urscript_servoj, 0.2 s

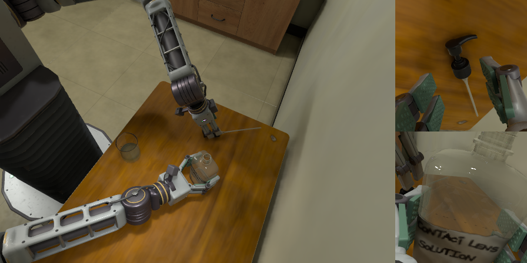R joints 71 23 -87 71 -41 12 -67, 757 107 843, 48 84 -25, 87 -50 0, 80. L joints 108 39 -121 87 78 -69 91, 707 282 821, 33 26 -91, -63 78 -1, 56. Torso joints 207. Camera 802 -172 1524, -16 50 -85, 90 43 8
servoj([1.2461, 0.3959, -1.5142, 1.2369, -0.7099, 0.2063, -1.1661]) # right
rq_move(73) # right
servoj([1.8782, 0.6749, -2.1177, 1.5258, 1.3700, -1.2015, 1.5873]) # left
rq_move(128) # left
set_torso([0.207])

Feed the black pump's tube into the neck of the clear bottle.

servoj([1.2492, 0.3952, -1.5244, 1.2351, -0.7120, 0.2069, -1.1623]) # right
rq_move(87) # right
servoj([1.8515, 0.6596, -2.1407, 1.4737, 1.3725, -1.1512, 1.5543]) # left
set_torso([0.206])
